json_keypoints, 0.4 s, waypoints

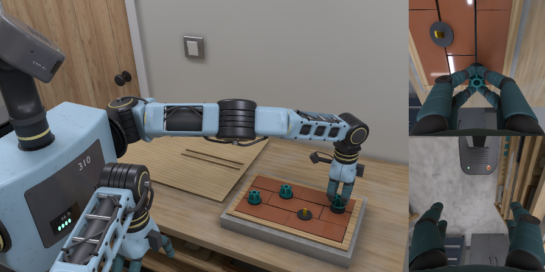R 284 -21 212, 0 0 -100, 0 100 0, 112, tips 19 -66 131, 19 66 131, -19 66 131, -19 -66 131. L 554 495 91, -1 0 -100, 2 100 0, 0, tips 18 6 131, 19 -8 131, -19 -6 131, -19 8 131. Base. Camera 676 -406 832, -44 73 -52, 88 47 -7
{"right": {"points": [284.4, -20.9, 331.5, 284.1, -86.9, 211.6, 284.1, 44.8, 211.5], "thumb": [18.6, -65.8, 131.2], "index": [18.6, 65.7, 131.2], "middle": [-18.6, 65.7, 131.2], "ring": [-18.6, -65.7, 131.2]}, "left": {"points": [555.7, 495.5, 211.3, 554.2, 505.3, 91.3, 553.7, 485.3, 91.4], "thumb": [18.4, 6.0, 130.9], "index": [18.6, -7.8, 130.7], "middle": [-18.6, -6.1, 130.6], "ring": [-18.6, 7.7, 130.6]}, "base": [0.0, 0.0, 0.000]}

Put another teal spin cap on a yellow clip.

{"right": {"points": [284.4, -20.8, 331.5, 284.2, -86.8, 211.6, 284.1, 44.9, 211.4]}, "left": {"points": [556.1, 495.0, 210.1, 558.9, 509.9, 90.1, 549.3, 480.2, 90.2], "thumb": [18.4, 16.8, 131.0], "index": [18.6, -17.7, 131.0], "middle": [-18.6, -16.9, 130.8], "ring": [-18.6, 18.0, 130.7]}}
